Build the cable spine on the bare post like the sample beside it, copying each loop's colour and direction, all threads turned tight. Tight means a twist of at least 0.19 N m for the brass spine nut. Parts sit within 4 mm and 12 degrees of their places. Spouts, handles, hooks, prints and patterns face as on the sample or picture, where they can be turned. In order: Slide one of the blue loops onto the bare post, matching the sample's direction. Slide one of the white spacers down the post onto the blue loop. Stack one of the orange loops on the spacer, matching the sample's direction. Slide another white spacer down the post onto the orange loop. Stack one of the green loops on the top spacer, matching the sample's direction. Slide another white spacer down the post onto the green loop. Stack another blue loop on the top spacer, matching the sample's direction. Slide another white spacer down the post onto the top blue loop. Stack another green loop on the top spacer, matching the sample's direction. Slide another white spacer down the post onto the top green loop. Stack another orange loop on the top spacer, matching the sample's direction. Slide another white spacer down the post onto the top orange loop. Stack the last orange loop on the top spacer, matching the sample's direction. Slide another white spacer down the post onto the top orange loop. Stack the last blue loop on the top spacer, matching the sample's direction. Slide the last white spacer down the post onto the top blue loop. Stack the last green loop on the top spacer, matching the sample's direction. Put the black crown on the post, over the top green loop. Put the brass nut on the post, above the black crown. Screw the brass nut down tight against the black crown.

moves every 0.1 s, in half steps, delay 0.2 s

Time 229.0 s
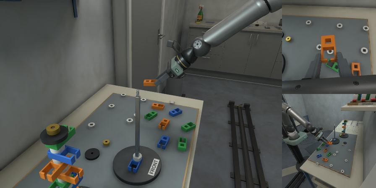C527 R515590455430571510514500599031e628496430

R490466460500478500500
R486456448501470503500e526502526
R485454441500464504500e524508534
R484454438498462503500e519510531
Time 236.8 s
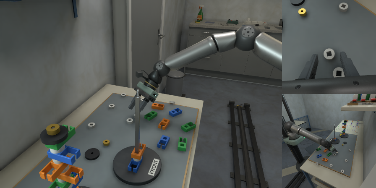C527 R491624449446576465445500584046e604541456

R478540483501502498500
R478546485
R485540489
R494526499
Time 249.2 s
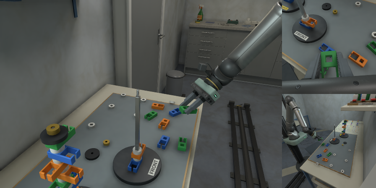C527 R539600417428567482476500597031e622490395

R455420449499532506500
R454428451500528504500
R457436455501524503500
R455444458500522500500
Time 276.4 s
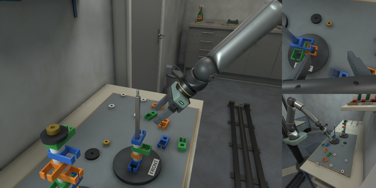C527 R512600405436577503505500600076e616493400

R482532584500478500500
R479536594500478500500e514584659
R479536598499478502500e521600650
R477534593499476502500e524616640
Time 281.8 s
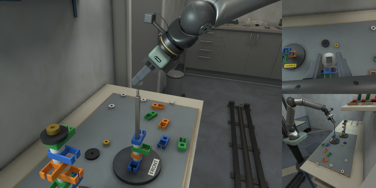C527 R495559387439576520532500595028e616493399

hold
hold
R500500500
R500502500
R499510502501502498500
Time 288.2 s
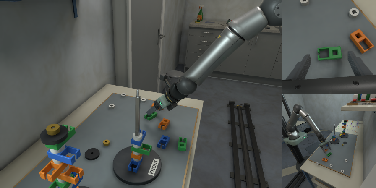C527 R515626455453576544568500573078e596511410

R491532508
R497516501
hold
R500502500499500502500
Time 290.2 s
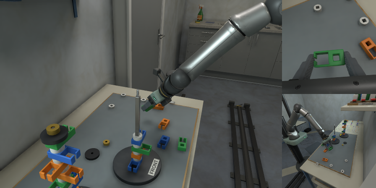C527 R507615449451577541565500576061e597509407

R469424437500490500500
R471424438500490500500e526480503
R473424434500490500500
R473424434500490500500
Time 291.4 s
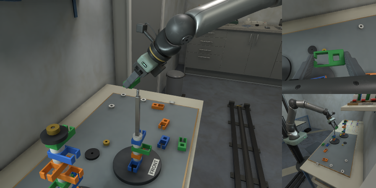C527 R490566403443577528545500590061e610497402

R513472411500488500500e513490482
R521490427500490500500e514488483
R521502450500492500500
R514508476
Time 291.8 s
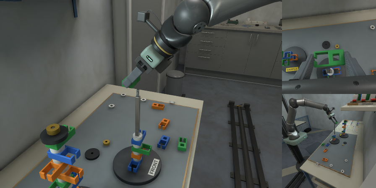C527 R492558384440577523536500593061e611496398

R508506491
hold
hold
R499500502
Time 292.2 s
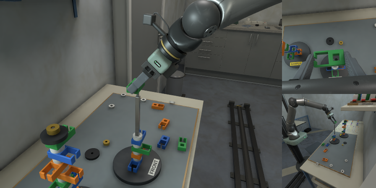C527 R495559379440577522533500594061e613494396

hold
hold
R499500502
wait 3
R501510498499500502500
R501522498
R502528501
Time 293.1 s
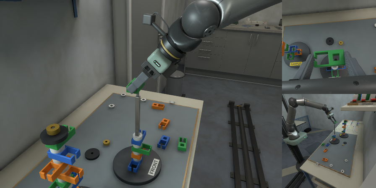C527 R494559379440577522533500594061e613494396

R500530500500498500500
R500526500
R500518500
R500512500
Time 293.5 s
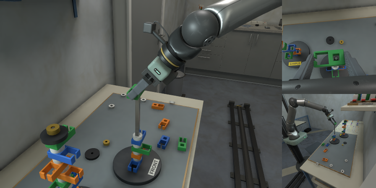C527 R495564379439577521533500594061e612494395

R500510500
R500506500
R500504500
hold
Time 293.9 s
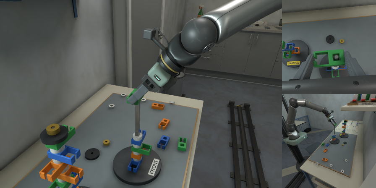C527 R495567379439577521533500595061e612495395

hold
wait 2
R500516500
R500536500
R500562500
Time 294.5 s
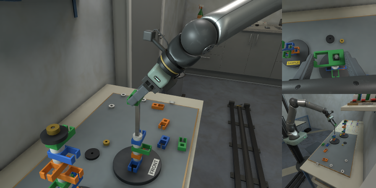C527 R495568379439577521533500595061e612495395

R500582500
R500594500
R500594500e467526489
R500584500e468526491
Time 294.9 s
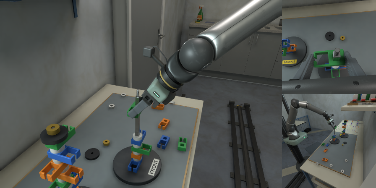C527 R495581379439577521533500595061e608498394

R500568500
R500542500
R500524500
hold
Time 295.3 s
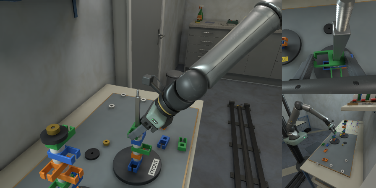C527 R495599379439577521533500595061e601503391

R500502500
hold
hold
R500500500500500500515
hold
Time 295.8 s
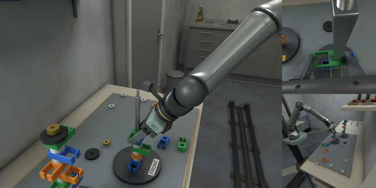C527 R495602379439577521533500595061e600504390

hold
hold
R505494498
R515482494
R532462495
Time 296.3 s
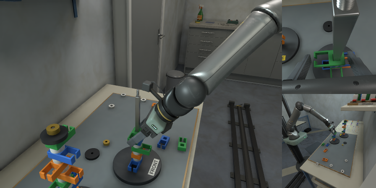C527 R495602379439577521533500595076e600504390

R555444501
R569436509501500503500
R573438518
R559452529
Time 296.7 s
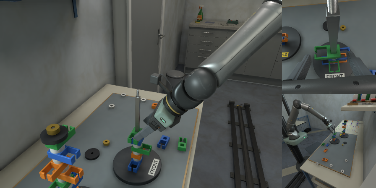C527 R502594379439577521533500595076e608497390

R538470542502502501500
R512492560501502503500
R489510581501500503500
R473522597503500504500
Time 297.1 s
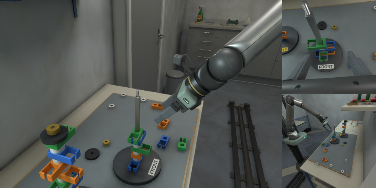C527 R514583385438575522533500594076e623488392

R463530598502500505500
R457534593
R455534592503500504500e454532536
R453536591503500504500e453536535
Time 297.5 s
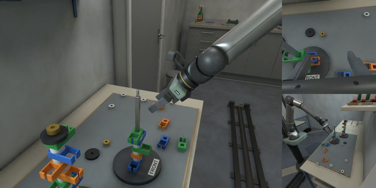C527 R509588404435573522533500594076e620490397

R452538590500500504500e450538532
R450538589502500505500e450542532
R451538587e451548534
R449538586503502504500e453552542
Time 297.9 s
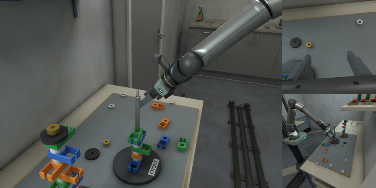C527 R499596424434571523533501594076e609498404

R446538587e456558553
R446538587500500504500e463564569
R445538586502500505500e472572583
R446538584e478582588
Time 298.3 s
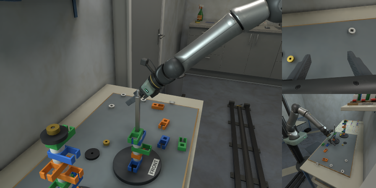C527 R488605443432569524534500594076e598510414

R444540583503500504500e482594589
R447540582e484602581
R449542579500500504500
R460540562500500504500
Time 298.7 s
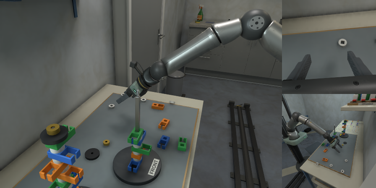C527 R476614462430567525533500594076e593528434

R476536539
R487522515
R494510506
hold
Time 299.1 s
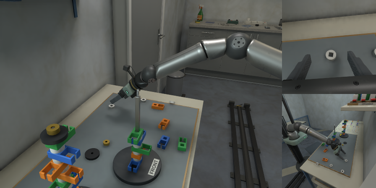C527 R467623475429566525534500594076e590548445

hold
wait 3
R499500497
hold
hold
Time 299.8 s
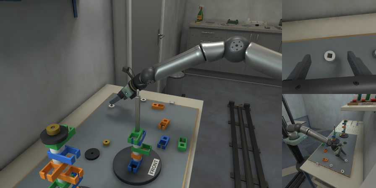C527 R467624476429566525534500594076e590550445

hold
R491510504
R482522508502500501500
R474540509
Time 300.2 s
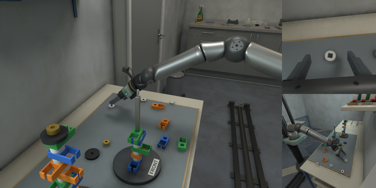C527 R466624476429566525534500594076e590550445

R473546508
R483540506500498500500
R495526504
hold
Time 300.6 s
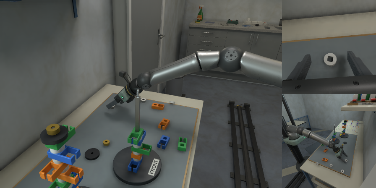C527 R461632478429566525533500594076e586562444

hold
R498500499
hold
hold
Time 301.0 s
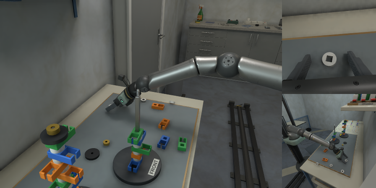C527 R461635478429565525533500595076e586565444

R500500500500500500460
R500500500500500500460
R500500500500500500460
R500500500500500500464
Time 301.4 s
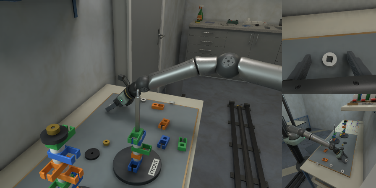C527 R461635478429565525533500595062e585566444

hold
hold
hold
hold
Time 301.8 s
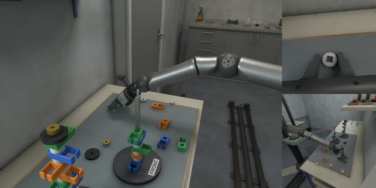C527 R461635478429565525533500595036e585566443

R502498501
R503486499
R500470496
R501446482
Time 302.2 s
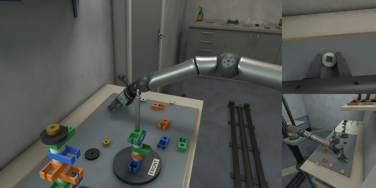C527 R461634478429565525533500595028e585565444

R502430464500498500500
R503418446500496500500e514424492
R504420436500494500500
R505422430500494500500
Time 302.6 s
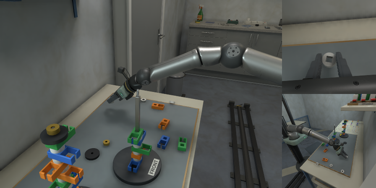C527 R461622472428565524532500595028e587555443

R507424426500494500500
R508426424
R510428425499494497500
R514428423499494497500
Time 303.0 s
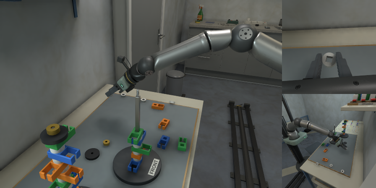C527 R463604457427565521528500596028e590538438

R518432423500494500500
R521434418500492500500e526442474
R523436419500494500500e530448476
R527440419500494500500e530448471
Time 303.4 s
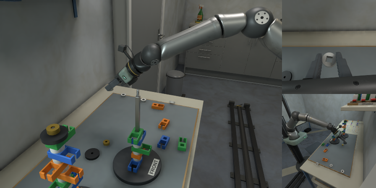C527 R466589440426565518523500597028e594523431

R531442416500492500500
R534446416498492499500
R536450415498494499500
R540454412500494500500
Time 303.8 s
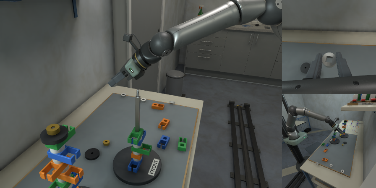C527 R473575422425565514518500598028e601511424

R545458413500492500500
R548462415500492500500
R550464416500492500500
R551470418501492498500e539466471
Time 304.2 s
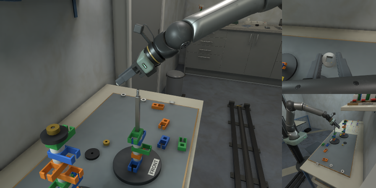C527 R482566402425565510513500599028e610501416

R549476425501494498500e534472476
R537484443498496499500
R523490463500496500500
R512496484500498500500
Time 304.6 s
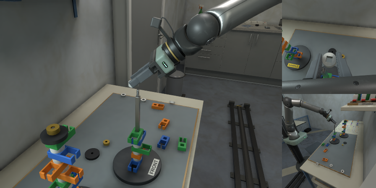C527 R493559385424565507508500600028e618493409

hold
hold
hold
hold
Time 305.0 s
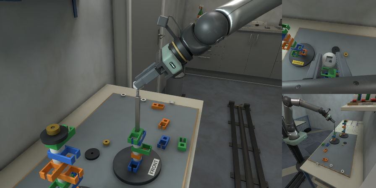C527 R496558382424565505507500600028e621491407

R499510502500498500500
R499522502
R499528502
R500528500
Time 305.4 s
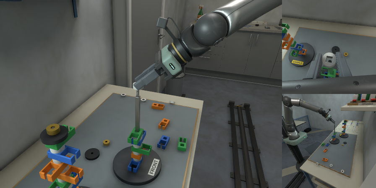C527 R496560382424565505506500600028e621491407

R500524500
R498518499
R500512500
R500510500
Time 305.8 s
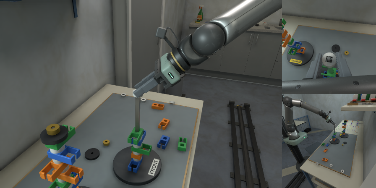C527 R495566382424565505506500600028e619492406

hold
R500502500
hold
hold
